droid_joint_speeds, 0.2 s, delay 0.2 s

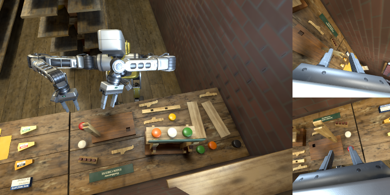R joints 146 59 -110 109 -72 86 40, 430 -249 336, 48 8 -88, 16 -99 0, 48. L joints 138 19 -89 88 -81 75 -61, 463 -25 445, 67 -31 -67, 41 -60 69, 52. Torso joints 346. Base. Camera 749 127 1119, -43 6 -90, 6 100 4

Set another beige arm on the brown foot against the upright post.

[0.04, -0.05, 0.04, -0.15, 0.07, 0.14, -0.05, 0.57, -0.20, 0.05, -0.33, 0.19, 0.04, 0.21, 1.02, 0.53, 0.000, 0.000, 0.000, 0.00]
